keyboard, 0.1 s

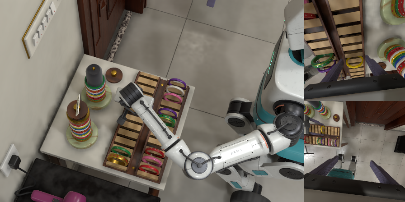R 284 1134 1013, 0 100 0, 33 0 94, 128. L 36 1476 739, 10 94 33, -95 0 30, 87. Base. Camera 1531, 5 89 46, 100 -6 0

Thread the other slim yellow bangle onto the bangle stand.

L> x26
